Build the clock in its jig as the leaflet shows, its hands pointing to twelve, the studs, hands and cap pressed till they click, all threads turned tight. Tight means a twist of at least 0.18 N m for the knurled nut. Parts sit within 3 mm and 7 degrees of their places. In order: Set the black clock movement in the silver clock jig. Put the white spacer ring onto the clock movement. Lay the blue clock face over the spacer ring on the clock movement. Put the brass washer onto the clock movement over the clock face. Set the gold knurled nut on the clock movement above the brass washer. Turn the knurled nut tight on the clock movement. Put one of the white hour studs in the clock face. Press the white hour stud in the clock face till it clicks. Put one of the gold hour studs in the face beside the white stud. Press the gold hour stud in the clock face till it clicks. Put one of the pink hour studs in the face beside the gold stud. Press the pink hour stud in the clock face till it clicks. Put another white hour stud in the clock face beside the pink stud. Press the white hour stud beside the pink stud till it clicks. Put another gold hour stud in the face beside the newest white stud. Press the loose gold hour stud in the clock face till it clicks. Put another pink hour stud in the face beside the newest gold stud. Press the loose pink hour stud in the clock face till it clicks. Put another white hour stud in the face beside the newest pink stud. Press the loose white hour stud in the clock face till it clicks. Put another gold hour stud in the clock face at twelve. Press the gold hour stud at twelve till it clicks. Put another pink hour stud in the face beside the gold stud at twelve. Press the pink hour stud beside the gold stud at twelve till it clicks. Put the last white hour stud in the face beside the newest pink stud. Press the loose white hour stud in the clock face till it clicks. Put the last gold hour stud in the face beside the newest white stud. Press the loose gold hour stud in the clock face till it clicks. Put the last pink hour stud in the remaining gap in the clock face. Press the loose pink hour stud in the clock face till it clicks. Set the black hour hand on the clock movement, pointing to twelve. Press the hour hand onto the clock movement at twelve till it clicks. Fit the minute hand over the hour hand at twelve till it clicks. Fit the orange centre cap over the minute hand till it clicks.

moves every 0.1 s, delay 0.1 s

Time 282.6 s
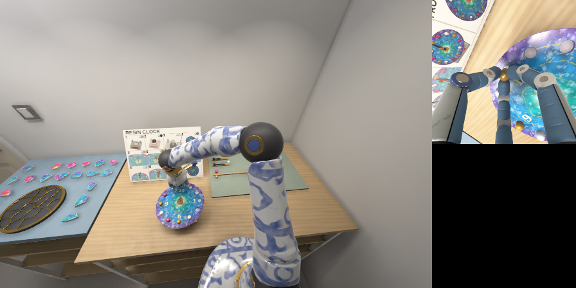C540 R456652360496596529512529405010t500487646i511506646m489506646e524553317

R501506500
R501506500
R500505500
R500503500
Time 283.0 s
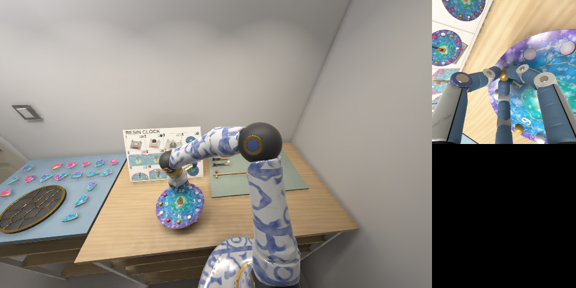C540 R456654360497596529512529405010t500487646i512506646m489506646e524553317

R500501499
R501500498
R501500497
hold
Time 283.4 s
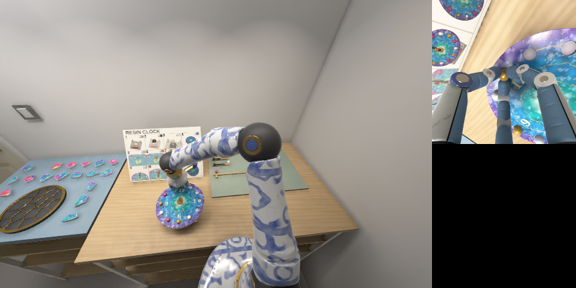C540 R456655360496596529512529405010t500487647i512506646m489506646e524553317

hold
Rt500509496i491495495m509494495
Rt500503499i497498499m503498499
Rt500499500i501500500m499500500
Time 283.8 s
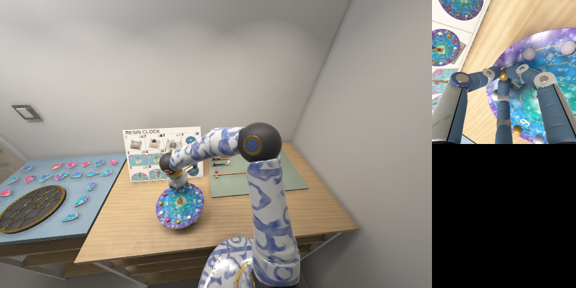C540 R456655359496596529512530405010t500486647i512506646m489506646e524553317

Rt500499500i501501500m499501500
Rt500499499i502501499m499501499
Rt500498499m498501499
Rt500495499i504503500m495503500
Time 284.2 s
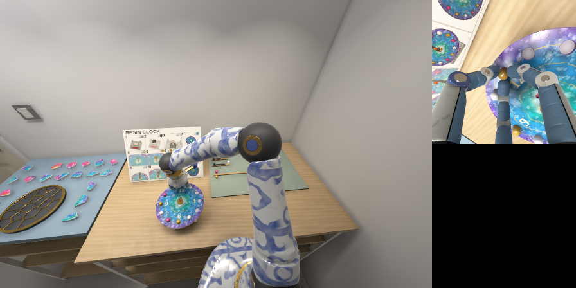C540 R456655359496596529512529405014t500484647i513506646m487507646e524553317

hold
Rt500497500i503503501
hold
R500499501497500500500
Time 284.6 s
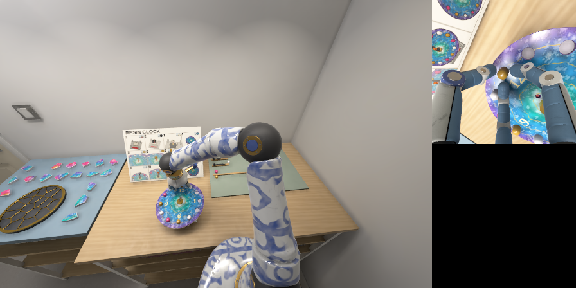C540 R456655359496596529512529405024t500479646i517509646m483509646e524553317

R500495505484500498500m500501500
R500491510469500496500t500502500i498499500m502499500
R500494513461500495500t500505500i496498500m504498500
R499498511462500496500i496498500
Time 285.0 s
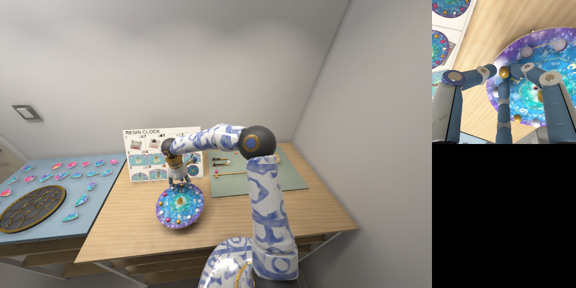C540 R456652361500600500512500401023t500480646i516509647m483510647e525561326

R499500505475500497500t500505500i495497500m504498500
Rt500504500i495497500m504498500
Rt500504500i495497500m504498500
Rt500505500i495497500m504497500
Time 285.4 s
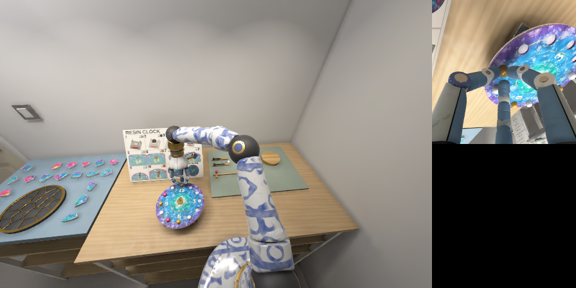C540 R456652362504596471512471405011t500486646i511506647m488507647e521577337

Rt500505500i495497500m504497500
Rt500505500i495497500m505497500
Rt500505500m505498500
Rt500503500i498499499
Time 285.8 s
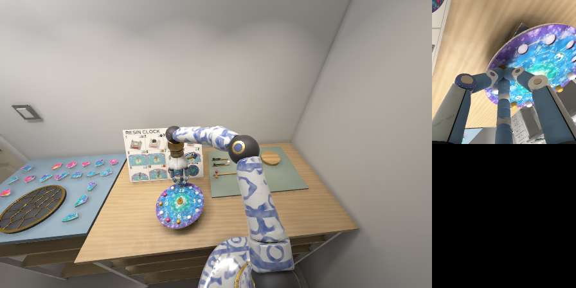C540 R456652362504596471512471405001t500491647i507504648m492504647e521577337

R500501500t500504498i493496496m506497497
R500503500t500505497i492495496m507496496
R500504499m506496496
R501506499
R501508498
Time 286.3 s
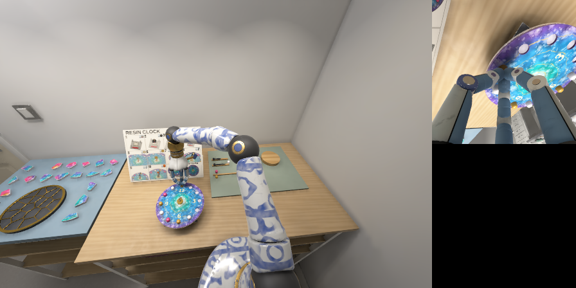C540 R456652362504596471512471405000t500493647i506504648m494504647e520577337

R501511498t500507497i490494494m508495496
R500512498500499496500
R500512498501499493500
R501513497505500497500
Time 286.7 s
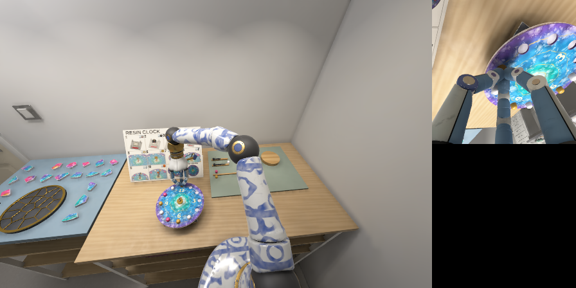C540 R455653362505596471512471405000t500493647i506503648m493503646e519577338

R503514497506501505500i489494494e519492498
R504514498500501509500e524501504
R504515500493501508500
R502515500493500505500
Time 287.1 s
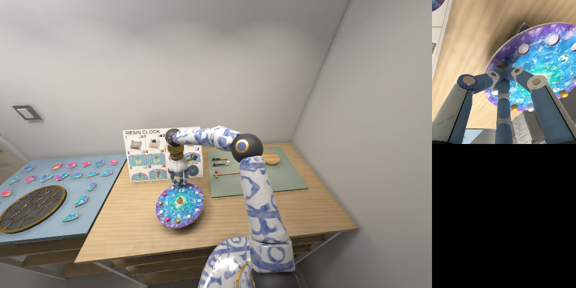C540 R455653362500597476512476404000t500493647i507503648m493503646e523575337

hold
hold
R500505500500500494500
R500496502501500490500t500506497
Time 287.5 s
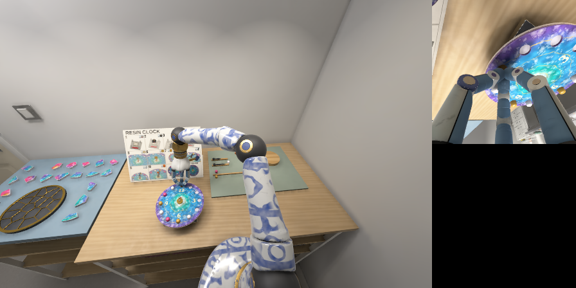C540 R456653362495595470514471405000t500493647i506504648m493503646e526577339

R505485504502503492500t500501498i495497496m504498498
R515477505503508495500t500493499i505503498m495503499
R532483509506519495500t500487500i512507499m489507500
R544494513509528494500m489507500
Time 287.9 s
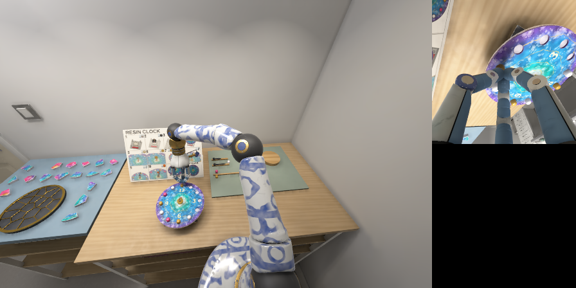C540 R459647363503596473505472404001t500491646i507504647m493504646e523574336

R551499516510532494500m492505501
R553500516510534495500
R553501516510534496500t500499500i502501500
R553503515510534497500
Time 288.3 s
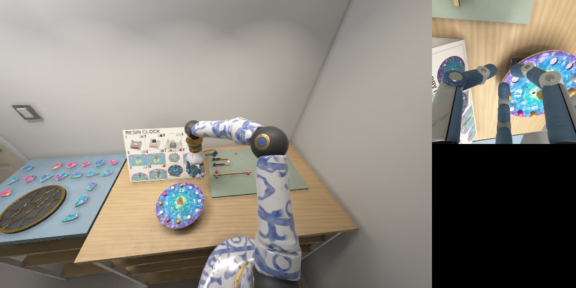C540 R479646370501599485460487409024t500480647i517510647m482510647e536561327

R553505516510534499500
R552506515509534500500
R552508515509535501500
R552511515510534502500
